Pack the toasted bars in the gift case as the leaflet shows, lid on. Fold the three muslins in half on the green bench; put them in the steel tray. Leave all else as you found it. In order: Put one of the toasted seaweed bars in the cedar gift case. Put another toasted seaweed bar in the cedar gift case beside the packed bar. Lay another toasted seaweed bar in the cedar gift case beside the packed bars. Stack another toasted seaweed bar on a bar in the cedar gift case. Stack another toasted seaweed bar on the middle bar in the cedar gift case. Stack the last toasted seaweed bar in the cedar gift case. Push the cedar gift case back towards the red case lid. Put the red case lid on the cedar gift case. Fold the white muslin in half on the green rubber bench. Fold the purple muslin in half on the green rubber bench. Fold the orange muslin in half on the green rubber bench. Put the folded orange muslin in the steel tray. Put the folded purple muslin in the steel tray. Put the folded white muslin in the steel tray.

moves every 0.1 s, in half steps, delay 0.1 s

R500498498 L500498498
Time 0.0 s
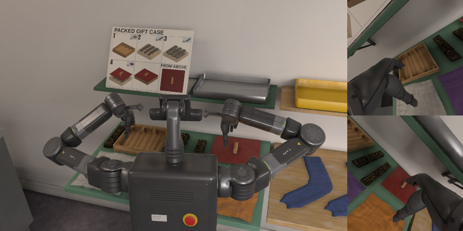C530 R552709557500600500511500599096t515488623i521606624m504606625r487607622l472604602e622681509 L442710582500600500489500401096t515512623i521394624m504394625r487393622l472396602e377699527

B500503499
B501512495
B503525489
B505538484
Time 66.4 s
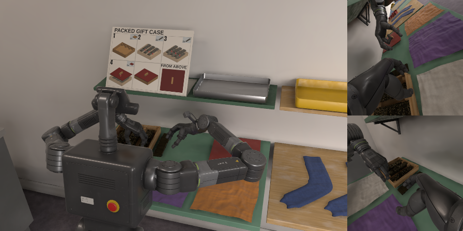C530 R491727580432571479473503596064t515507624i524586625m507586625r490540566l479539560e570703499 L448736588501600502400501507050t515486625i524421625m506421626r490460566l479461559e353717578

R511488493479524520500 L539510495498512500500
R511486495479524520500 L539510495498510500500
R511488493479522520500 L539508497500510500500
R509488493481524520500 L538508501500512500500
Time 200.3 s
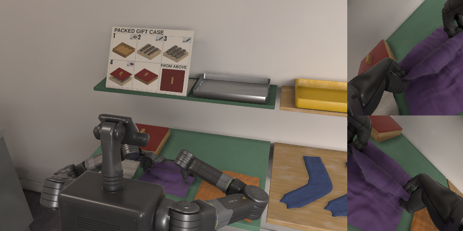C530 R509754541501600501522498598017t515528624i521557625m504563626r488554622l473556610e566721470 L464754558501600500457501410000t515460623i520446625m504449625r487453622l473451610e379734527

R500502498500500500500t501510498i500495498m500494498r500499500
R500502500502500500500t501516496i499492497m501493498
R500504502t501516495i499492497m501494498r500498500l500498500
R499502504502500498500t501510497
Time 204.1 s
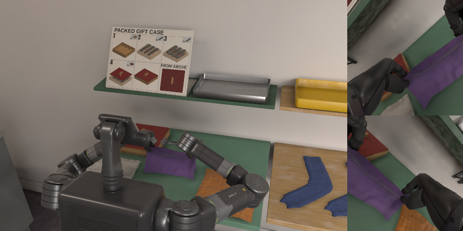C530 R514731555506598520519479596000t515538624i522549625m505550625r488547622l472549610e566712475 L466731570506598519461520410000t515460623i520446625m504449625r487453622l473451610e384725532

R509484521 L505484523506500499500
R508486517504500499500 L504486519504500499500
R506490513t502516494 L502490512
R503492506504500499500 L499492508502500498500
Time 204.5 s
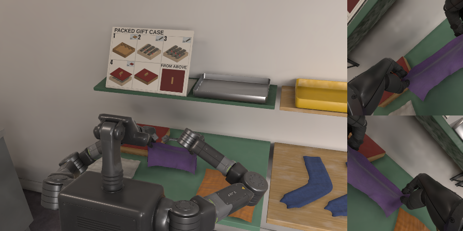C530 R515728560507597522519477595000t515538624i522549625m504549625r488547622l472549610e565711476 L468728575506597522461523411000t515460623i520446625m504449625r487453622l473451610e385723533

R502494502
hold
hold
L498500500
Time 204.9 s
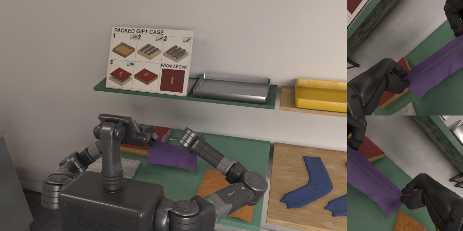C530 R516727561508597524519475595000t515538624i522549625m504549625r488547622l472549610e565711476 L468727576507597523461524411000t515460623i520446625m504449625r487453622l473451610e385723533

hold
hold
hold
hold
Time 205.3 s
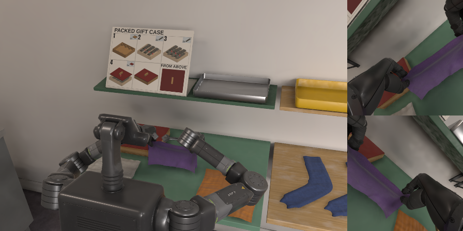C530 R516727561508597524519475595000t515538624i522549625m504549625r488547622l472549610e565711476 L468727576507597523461524411000t515460623i520446625m504449625r487453622l473451610e385723533

hold
hold
hold
hold
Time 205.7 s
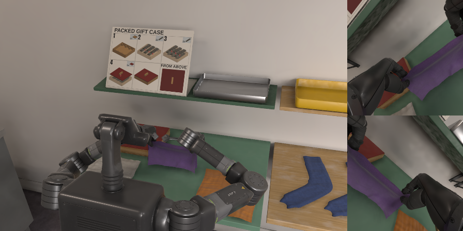C530 R516727561508597524519475595000t515538624i522549625m504549625r488547622l472549610e565711476 L468727576507597523461524411000t515460623i520446625m504449625r487453622l473451610e385723533

hold
hold
hold
hold
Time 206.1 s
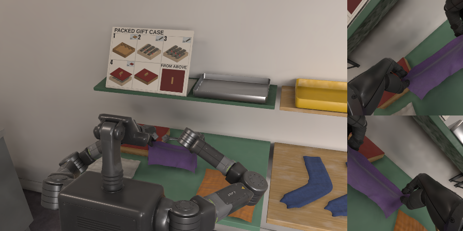C530 R516727561508597524519475595000t515538624i522549625m504549625r488547622l472549610e565711476 L468727576507597523461524411000t515460623i520446625m504449625r487453622l473451610e385723533

hold
hold
R501502496 L498500498502500500500
R499504496502500500500 L499504496504500501500e494500499
R497508496504500499500 L499508492506500499500e492504497
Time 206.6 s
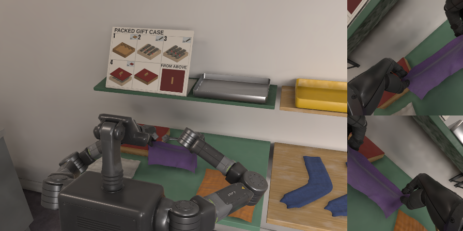C530 R516727561508597524519475595000t515538624i522549625m504549625r488547622l472549610e565711476 L468727576507597523461524411000t515460623i520446625m504449625r487453622l473451610e385723533

R497508494506500499500 L501508492506500499500e493508495
R497508494 L501510492506500499500e495510495
R497506496504500499500 L501508494504500499500
R496504498 L501504496
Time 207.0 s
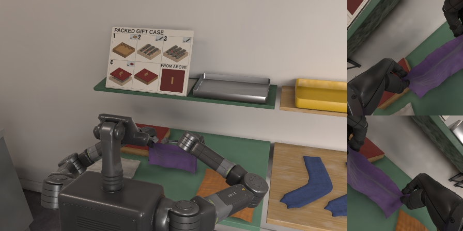C530 R515729560508596527519472594000t515538624i522549625m504549625r488547622l472549610e565712475 L468729575508596527462528412000t515460623i520446625m504449625r487453622l473451610e384724533

hold
hold
hold
hold
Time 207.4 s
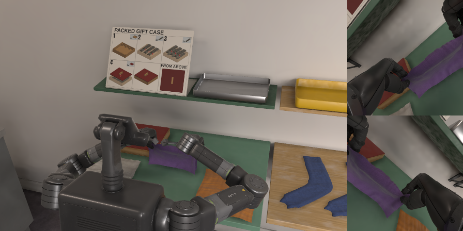C530 R515730560509596528519471594000t515538624i522549625m504549625r488547622l472549610e565713475 L469730575508596528462529412000t515460623i520447625m504449625r487453622l473451610e384725532

R499498494 L499498494
R497498490 L497498490
R496496483502500500500 L494498483502500498500
R495496479 L493496479
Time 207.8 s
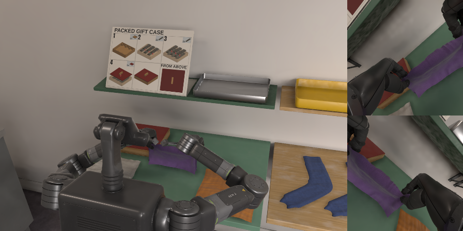C530 R515730559509596528518471594000t515538624i522549625m504549625r488547622l472549610e566713475 L468730574508596528462529412000t515460623i520446625m504449625r487453622l473451610e383725532

R491498475502500500500 L491496475502500498500
R492498471502498498500 L491496473504500501500
R492500471504498499500 L492500471
R492502471 L492502469502500498500
